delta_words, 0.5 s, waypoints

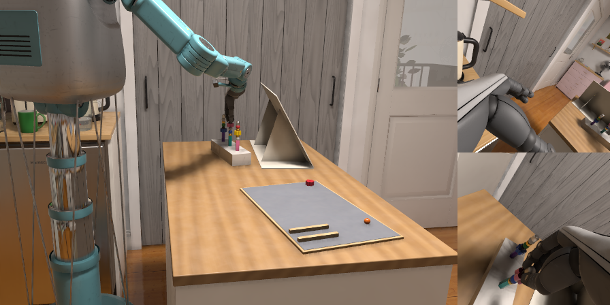R 13 308 1600, 0 100 -1, -12 1 99, 5, tips 15 37 124, 24 56 125, 6 57 125. L -676 164 1769, 85 37 -38, -36 -12 -93, 96, tips 15 12 123, 21 -106 124, 4 -106 125. Base. Camera 463, 0 27 96, 100 -2 0

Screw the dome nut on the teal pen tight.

R left 1 away 2 cw 60 close 5t501507498i499495498m500496498 L right 0 tipaway 0t500500500 B500500500
